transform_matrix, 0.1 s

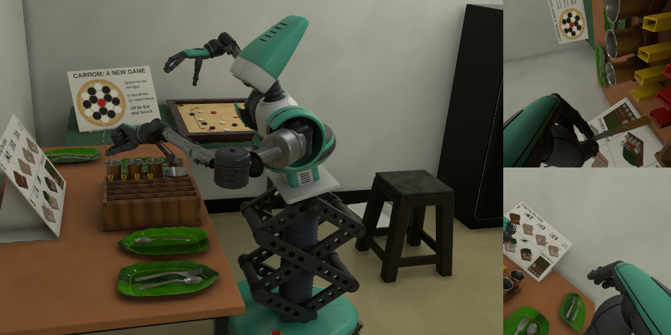R 366 -335 355, 46 8 -88, 87 15 47, 96, tips 15 -12 123, 21 106 124, 4 106 125, -13 107 122, -28 104 102. L 637 -4 185, 87 -6 -50, 4 100 -6, 0, tips 16 -37 125, 16 -56 125, 6 -44 69, -10 -41 60, -22 -40 55. Base. Camera 612 1767 816, -23 -90 -36, -97 23 4
right matrix: -0.166 0.870 0.464 0.366 0.986 0.148 0.076 -0.335 -0.002 0.470 -0.883 0.355; gripper: 0.096; thumb: 0.015 -0.012 0.123; index: 0.021 0.106 0.124; middle: 0.004 0.106 0.125; ring: -0.013 0.107 0.122; little: -0.028 0.104 0.102
left matrix: -0.500 0.042 0.865 0.637 -0.027 0.998 -0.064 -0.004 -0.866 -0.056 -0.498 0.185; gripper: 0.000; thumb: 0.016 -0.037 0.125; index: 0.016 -0.056 0.125; middle: 0.006 -0.044 0.069; ring: -0.010 -0.041 0.060; little: -0.022 -0.040 0.055
base: 0.000 0.000 0.000

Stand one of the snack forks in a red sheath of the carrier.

right matrix: -0.166 0.870 0.464 0.366 0.986 0.148 0.076 -0.336 -0.003 0.470 -0.883 0.355
left matrix: -0.489 0.051 0.871 0.637 -0.015 0.998 -0.067 -0.003 -0.872 -0.046 -0.487 0.181; thumb: 0.017 -0.043 0.123; index: 0.017 -0.053 0.124; middle: 0.006 -0.043 0.069
